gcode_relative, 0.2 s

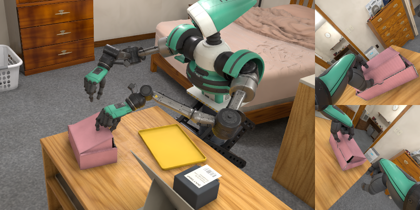R 597 -153 950, 16 7 -98, 90 39 18, 17, tips 15 24 124, 15 70 126, 7 43 74, -10 41 65, -22 39 59. L 659 57 926, 35 -7 -93, -92 17 -36, 23, tips 15 -21 124, 15 -75 125, 7 -43 70, -10 -40 62, -21 -39 56. Base. Camera 1216 1119 1717, -53 -69 -49, -82 57 7

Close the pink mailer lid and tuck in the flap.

T1 G91 G1 X0.0 Y0.0 Z0.0 A0.0 B0.0 C0.0 S17.4
T2 G91 G1 X-5.0 Y-0.5 Z1.6 A1.3 B7.1 C0.1 S14.5
T2 M100 (thumb) 0.1 -1.3 0.0
T2 M100 (index) -0.2 0.5 0.1
T2 M100 (middle) 0.0 -0.5 -5.1
T2 M100 (ring) 0.1 -1.1 -3.7
T2 M100 (little) 0.0 -0.6 -3.1
